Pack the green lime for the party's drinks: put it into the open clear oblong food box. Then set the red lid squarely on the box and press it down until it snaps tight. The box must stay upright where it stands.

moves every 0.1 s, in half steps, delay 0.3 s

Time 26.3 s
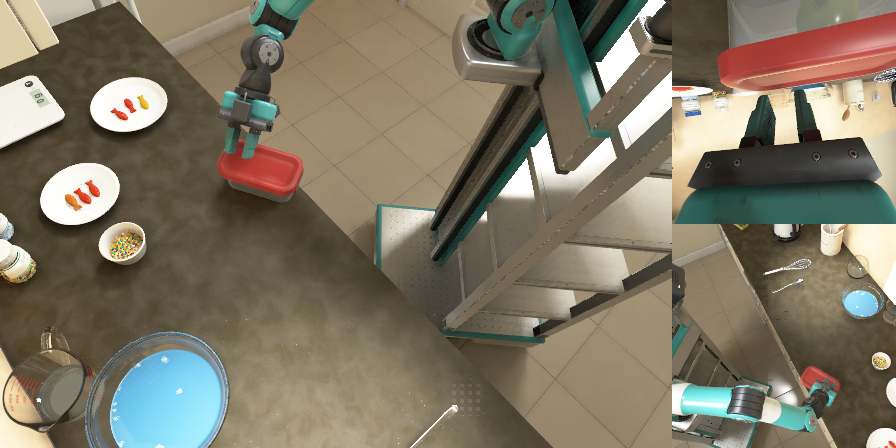C561 R458674387478565427596500471026e515589442

R500506500
hold
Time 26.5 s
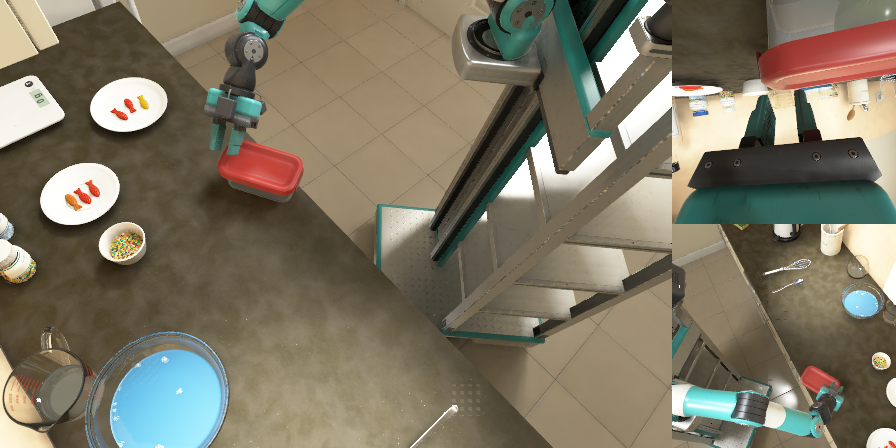C561 R454675388478565427596500471026e514592443

hold
hold
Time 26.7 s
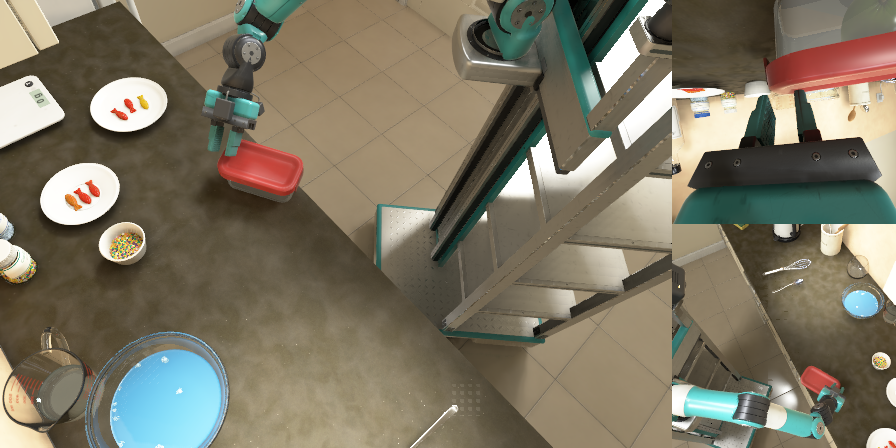C561 R454676388478565427596500471026e514592443

R500500500500500500474
hold
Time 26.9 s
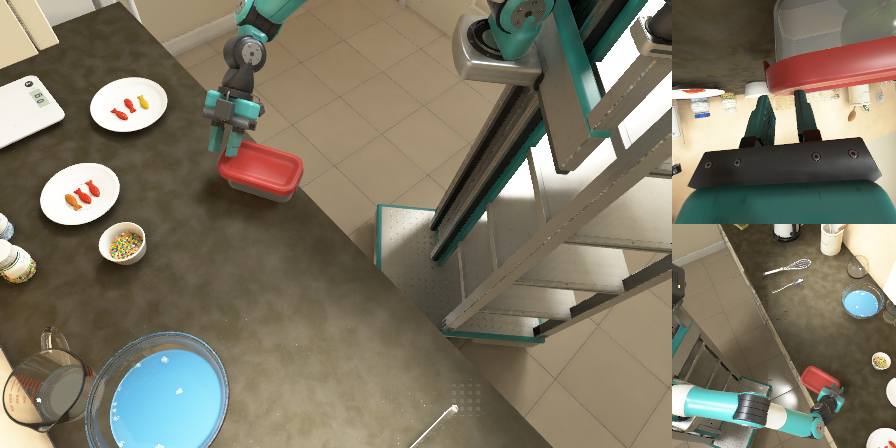C561 R454676388478565427596500471026e514592443

hold
hold
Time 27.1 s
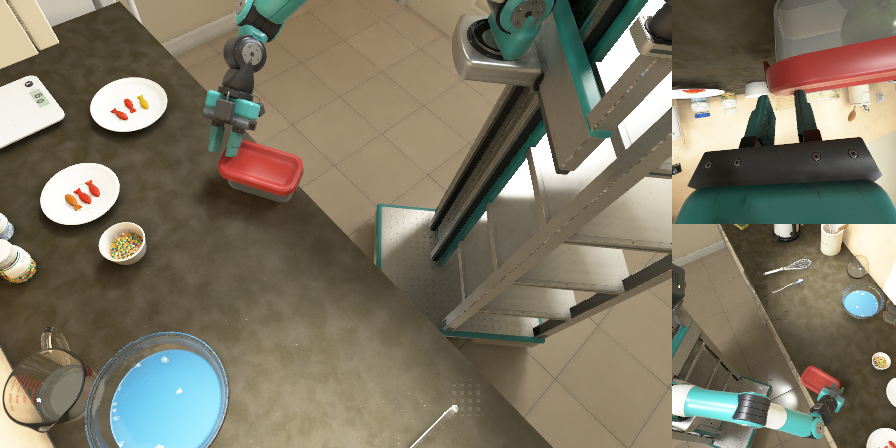C561 R454676388478565427596500471020e514592443

R500498500
R500496500
